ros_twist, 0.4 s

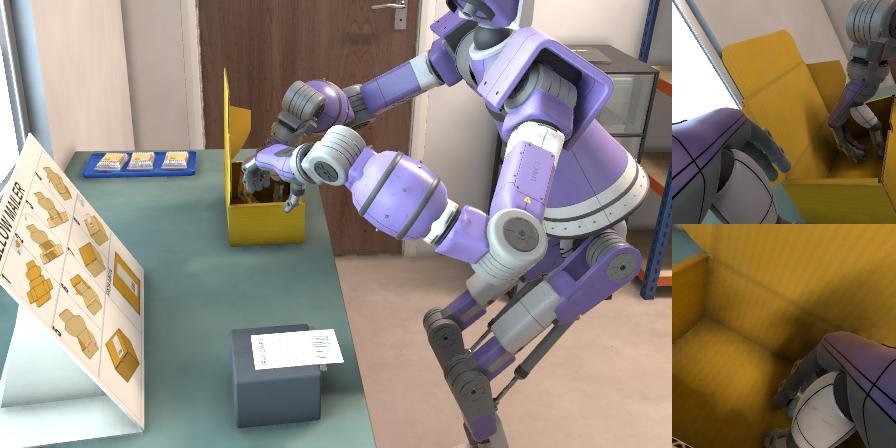R 542 -18 840, -11 14 -98, 99 2 -11, 20, tips 15 29 125, 21 64 126, 4 64 125, -12 65 121. L 535 185 952, 17 -41 -90, -60 68 -42, 49, tips 15 -15 124, 21 -79 125, 4 -79 125, -13 -80 122. Base. Camera 613 1393 1480, -14 -89 -44, -99 14 2

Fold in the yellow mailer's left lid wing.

right_twist: {linear: {x: -0.001, y: 0.000, z: -0.024}, angular: {x: 0.00, y: 0.00, z: 0.00}}
right_gripper: {position: 0.020}
right_thumb: {thumb_x: 0.000, thumb_y: 0.000, thumb_z: 0.000}
right_index: {index_x: 0.000, index_y: 0.000, index_z: 0.000}
right_middle: {middle_x: 0.000, middle_y: 0.000, middle_z: 0.000}
right_ring: {ring_x: 0.000, ring_y: 0.000, ring_z: 0.000}
left_twist: {linear: {x: 0.000, y: 0.000, z: 0.000}, angular: {x: 0.00, y: 0.00, z: 0.00}}
left_gripper: {position: 0.050}
left_thumb: {thumb_x: 0.000, thumb_y: 0.000, thumb_z: 0.000}
left_index: {index_x: 0.000, index_y: 0.000, index_z: 0.000}
left_middle: {middle_x: 0.000, middle_y: 0.000, middle_z: 0.000}
left_ring: {ring_x: 0.000, ring_y: 0.000, ring_z: 0.000}
cmd_vel: {linear: {x: 0.000, y: 0.000}, angular: {z: 0.000}}
